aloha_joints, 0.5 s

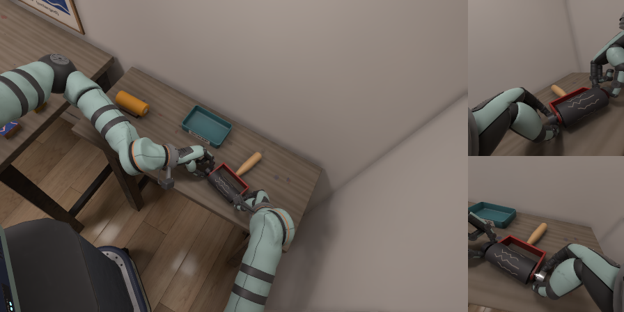R joints 64 24 -38 73 86 -83 60, 583 5 845, -37 38 -84, 91 34 -25, 11, tips 13 22 104, 13 54 105, 6 37 60. L joints 52 54 -61 121 27 -81 136, 537 124 845, 38 -39 -84, -91 -34 -25, 10, tips 13 -23 104, 13 -55 105, 5 -36 60. Torso joints 202. Base. Camera 348 -158 1616, 32 34 -89, 89 -44 15
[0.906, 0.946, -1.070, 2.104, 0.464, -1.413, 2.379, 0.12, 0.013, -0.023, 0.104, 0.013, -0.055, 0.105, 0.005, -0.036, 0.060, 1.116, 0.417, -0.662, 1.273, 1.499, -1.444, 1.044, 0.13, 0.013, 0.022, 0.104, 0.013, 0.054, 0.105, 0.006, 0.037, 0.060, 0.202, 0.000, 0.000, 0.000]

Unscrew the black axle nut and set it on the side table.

[1.131, 1.002, -1.040, 1.797, 1.486, -1.253, 2.023, 0.00, 0.013, -0.028, 0.103, 0.014, -0.050, 0.104, 0.005, -0.036, 0.056, 0.719, 0.443, -0.571, 1.638, 0.889, -0.707, 0.639, 0.00, 0.013, 0.027, 0.103, 0.014, 0.049, 0.104, 0.006, 0.037, 0.056, 0.202, 0.000, 0.000, 0.000]
